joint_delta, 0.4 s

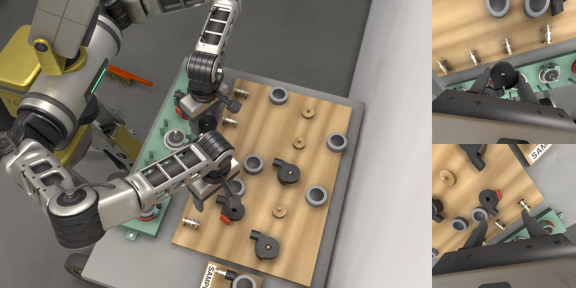R joints 122 32 -118 100 -63 77 -92, 436 -131 107, -3 2 -100, -50 -87 0, 74. L joints 104 27 -90 114 104 -91 57, 353 52 109, 1 0 -100, -49 -87 0, 56. Torso joints 349. Base. Camera 610 -626 1174, -17 50 -85, 95 32 0

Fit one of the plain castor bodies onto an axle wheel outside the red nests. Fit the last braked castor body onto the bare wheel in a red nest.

R429445503379501495437500 L513450505609515536655486 B500500500
